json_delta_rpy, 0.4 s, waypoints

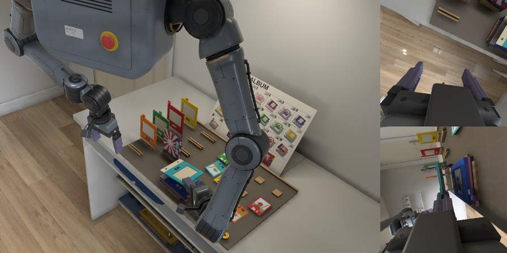R 116 -217 82, 67 72 -17, -8 -16 -98, 4. L 93 84 165, 17 -3 -99, -22 -98 0, 94. Base. Camera -803 -502 1053, 76 24 -60, 36 -93 8

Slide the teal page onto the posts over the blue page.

{"right": {"position": {"x": 0.1, "y": 0.9, "z": -4.2}, "rotation": {"roll": -0.3, "pitch": 0.0, "yaw": 0.0}, "grip": 0.00}, "left": {"position": {"x": 0.1, "y": 0.2, "z": -0.1}}, "base": {"forward": 0.0, "left": 0.2, "turn_left": 0.0}}
